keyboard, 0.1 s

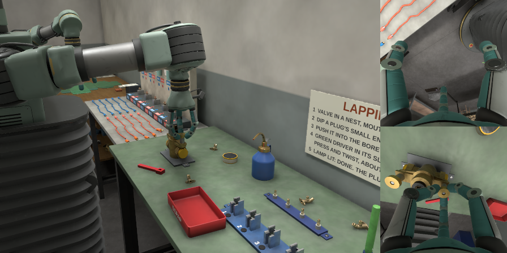R -36 364 988, 0 100 0, 18 0 -98, 18, tips 0 -17 146, 15 8 146, -14 9 146. L -462 247 1295, 0 100 0, 43 0 -90, 142, tips 0 82 147, 71 -41 147, -71 -41 147. Base. Camera 468, -1 32 95, 100 3 0

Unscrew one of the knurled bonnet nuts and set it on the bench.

R> q13 x15
